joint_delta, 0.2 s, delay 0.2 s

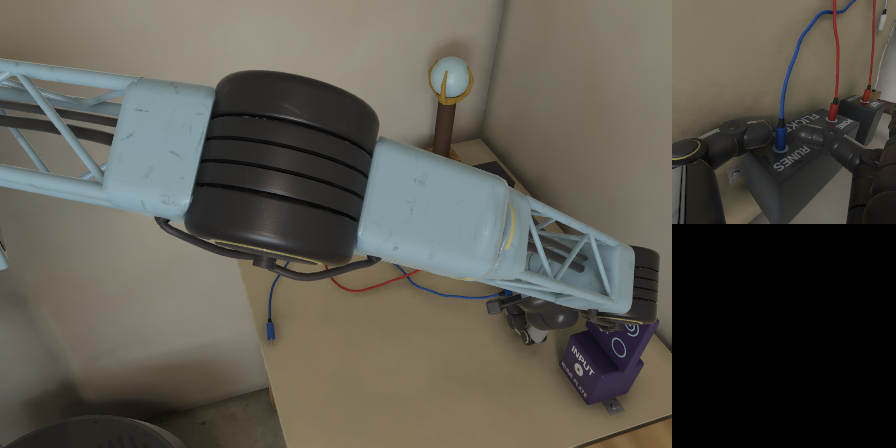R joints 52 83 41 63 -5 57 -111, 806 -265 43, 15 64 -75, 18 73 66, 22, tips 0 -24 158, 30 116 164, 0 21 160, -30 115 165. Torso joints 627. Base. Camera 258 -677 757, 37 65 -67, 86 -50 -1

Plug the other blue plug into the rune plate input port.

R514486501526500492499499t500501500i500508493m500501500r500509493 B500500500
